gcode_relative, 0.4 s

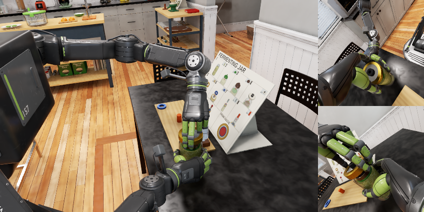R 520 19 90, 17 95 -27, 98 -17 0, 69, tips 15 6 124, 21 89 126, 4 90 126, -13 91 122, -28 87 109. L 520 21 162, 0 1 -100, 31 95 1, 89, tips 15 6 125, 24 -98 126, 6 -99 125, -10 -40 62, -22 -40 55. Base. Camera 390 -559 610, 6 87 -50, 99 -10 -7

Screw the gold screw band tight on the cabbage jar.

T1 G91 G1 X-0.1 Y0.5 Z0.1 A0.0 B0.0 C0.0 S54.6
T2 G91 G1 X0.4 Y0.4 Z1.0 A0.2 B-0.1 C35.3 S89.2
T2 M100 (ring) 0.1 0.4 3.2
T2 M100 (little) 0.5 -0.5 1.8
